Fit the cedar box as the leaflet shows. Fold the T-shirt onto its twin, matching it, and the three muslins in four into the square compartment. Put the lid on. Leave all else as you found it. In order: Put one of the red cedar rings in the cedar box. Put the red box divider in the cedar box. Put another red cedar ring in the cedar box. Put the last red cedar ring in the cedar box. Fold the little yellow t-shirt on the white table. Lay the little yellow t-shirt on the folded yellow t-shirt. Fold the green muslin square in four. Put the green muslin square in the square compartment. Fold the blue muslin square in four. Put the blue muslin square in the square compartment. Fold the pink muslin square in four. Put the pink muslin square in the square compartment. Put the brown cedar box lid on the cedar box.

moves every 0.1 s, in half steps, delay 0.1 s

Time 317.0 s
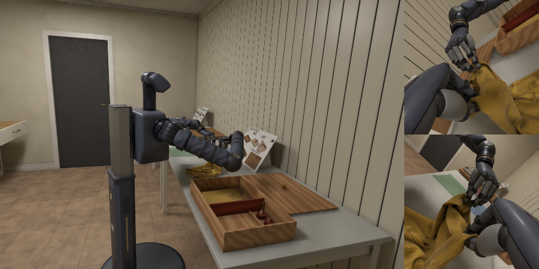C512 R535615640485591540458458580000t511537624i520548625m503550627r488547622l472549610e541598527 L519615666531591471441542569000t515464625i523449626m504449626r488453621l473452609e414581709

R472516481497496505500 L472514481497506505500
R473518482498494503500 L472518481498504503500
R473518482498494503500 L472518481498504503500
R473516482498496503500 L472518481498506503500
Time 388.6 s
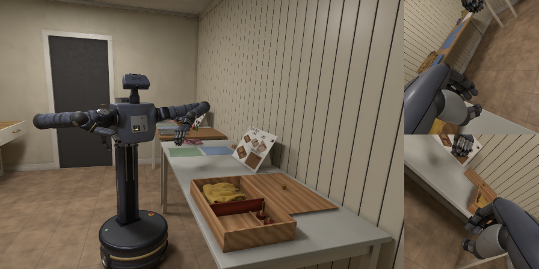C512 R391593555527596502589474537014t515532625i521561625m504561625r487562622l473564609e283564577 L468600626496596473545526586015t515468624i521438625m504438625r488438622l473436609e508550730

B487498581
R499500502 L499500502 B487498581
B486498582
B486498582
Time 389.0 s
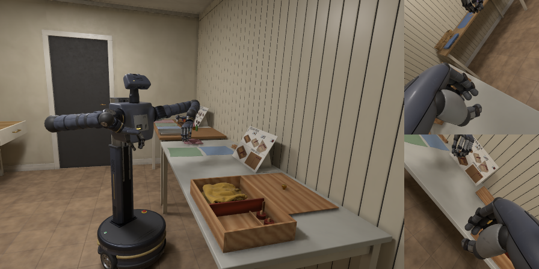C512 R421593570526596509575474561014t515532625i521561625m504561625r487562622l473564609e316564559 L476600660504596473518526595015t515468624i521438625m504438625r488438622l473436609e480550774

B487498582
B487498581
B487498580
B488498578
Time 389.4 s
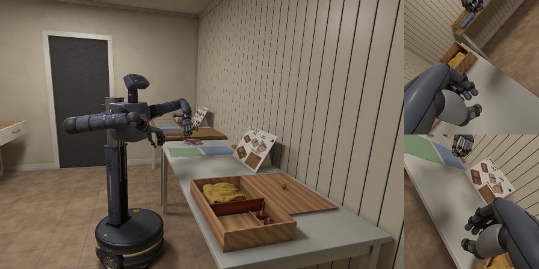C512 R444593589522596516557474578014t515532625i521561625m504561625r487562622l473564609e345564552 L474600690510596475494526596015t515468624i521438625m504438625r488438622l473436609e449550802

B488498576
B488498574
B489498571
B490498568
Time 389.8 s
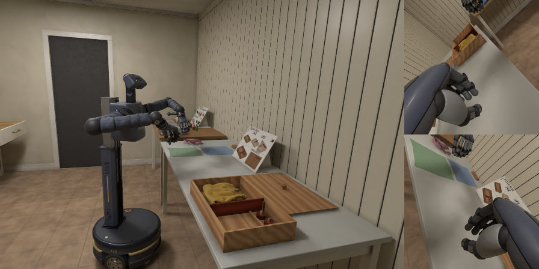C512 R460593611518596520538474589014t515532625i521561625m504561625r487562622l473564609e372564552 L465600716516596478472526592015t515468624i521438625m504438625r488438622l473436609e416550819

B490498565
B491498561
B492498556
R500500498 B492498552
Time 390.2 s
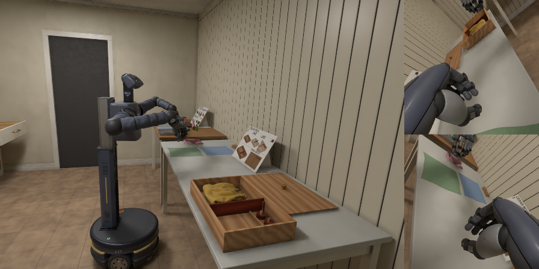C512 R468593630514596523522474594014t515532625i521561625m504561625r487562622l473564609e389564555 L455600734519596481456526586015t515468624i521438625m504438625r488438622l473436609e392550826

R500500498 B493498547
L500500498 B494498541
B495498537
B495498533
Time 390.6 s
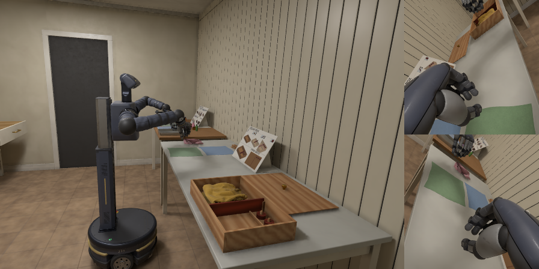C512 R472593646511596525508474596014t515532625i521561625m504561625r487562622l473564609e408564562 L444600748522596484444526579015t515468624i521438625m504438625r488438622l473436609e365550830

R500500498 B496498527
B497498520
B499498515
L502500498 B500498510
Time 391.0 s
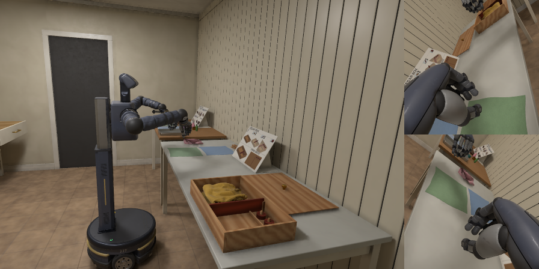C512 R473593653509596526502474597014t515532625i521561625m504561625r487562622l473564609e414564566 L439600753523596486439526575015t515468624i521438625m504438625r488438622l473436609e355550830

L502500498
R500500500
hold
hold
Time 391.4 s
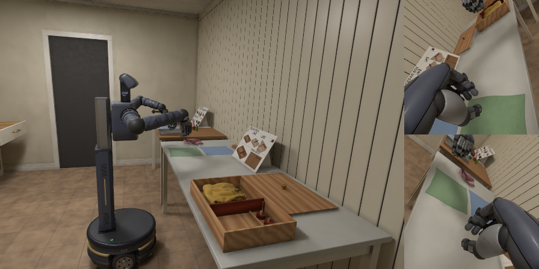C512 R474593654509596526501474597014t515532625i521561625m504561625r487562622l473564609e415564566 L439600754523596486438526575015t515468624i521438625m504438625r488438622l473436609e354550830

hold
hold
B500500500 E506497
E526489
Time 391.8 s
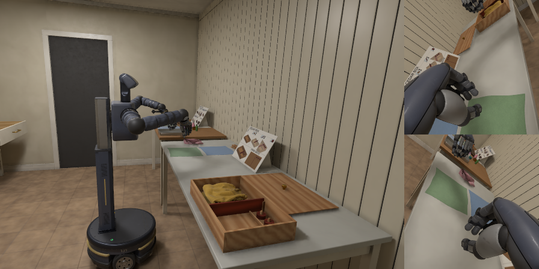C512 R474593655509596526501474597014t515532625i521561625m504561625r487562622l473564609e415563566 L439600754523596486438526574015t515468624i521438625m504438625r488438622l473436609e354550830

E556477
E580467
E586464
E569471
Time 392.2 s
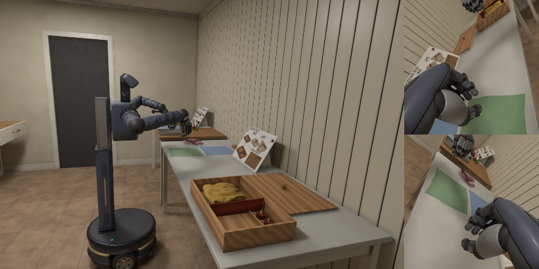C512 R474593655509596526501474597014t515532625i521561625m504561625r487562622l473564609e415563566 L439600754523596486438526574015t515468624i521438625m504438625r488438622l473436609e354550830

hold
hold
hold
hold
